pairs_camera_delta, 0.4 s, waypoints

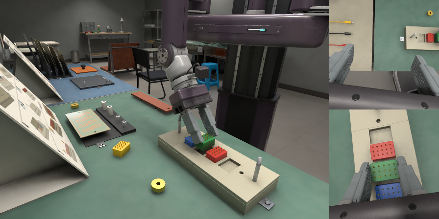R 100 63 492, 35 92 -15, -81 22 -55, 43. L 392 -123 232, -52 85 6, -47 -35 81, 94. Base. Camera 324, 2 -92 -39

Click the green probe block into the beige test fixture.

R: position x=+1 y=+9 z=+4 rotation rx=-0.3 ry=+0.1 rz=-0.3 grip=-9 | L: position x=+0 y=+0 z=+0 | base forward=+0 left=+0 turn_left=+0.0
